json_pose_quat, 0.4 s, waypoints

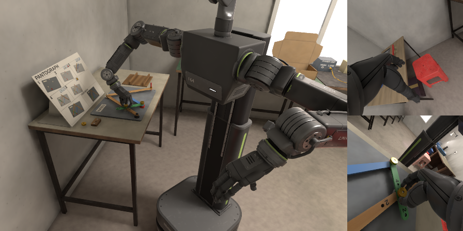R 191 -499 45, 0 0 -100, -53 85 0, 24, tips 8 21 104, 21 58 105, 5 57 105, -8 33 50, -18 33 44. L 398 371 278, 0 0 -100, -87 50 0, 81, tips 13 10 103, 18 -89 104, 3 -90 105, -11 -90 102, -24 -88 86. Base. Camera 764 539 699, -58 -63 -52, -76 65 6
{"right": {"position": [0.191, -0.499, 0.045], "rotation": [0.003, -0.277, 0.961, 0.001], "gripper": 0.024, "thumb": [0.008, 0.021, 0.104], "index": [0.021, 0.058, 0.105], "middle": [0.005, 0.057, 0.105], "ring": [-0.008, 0.033, 0.050], "little": [-0.018, 0.033, 0.044]}, "left": {"position": [0.398, 0.371, 0.278], "rotation": [0.000, -0.501, 0.865, 0.000], "gripper": 0.081, "thumb": [0.013, 0.010, 0.103], "index": [0.018, -0.089, 0.104], "middle": [0.003, -0.090, 0.105], "ring": [-0.011, -0.090, 0.102], "little": [-0.024, -0.088, 0.086]}, "base": [0.000, 0.000, 0.000]}

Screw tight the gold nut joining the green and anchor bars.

{"right": {"position": [0.192, -0.500, 0.045], "rotation": [-0.002, -0.385, 0.923, 0.001], "gripper": 0.027, "thumb": [0.011, 0.020, 0.104], "index": [0.020, 0.059, 0.105], "middle": [0.005, 0.058, 0.105], "ring": [-0.008, 0.033, 0.053], "little": [-0.017, 0.032, 0.048]}}
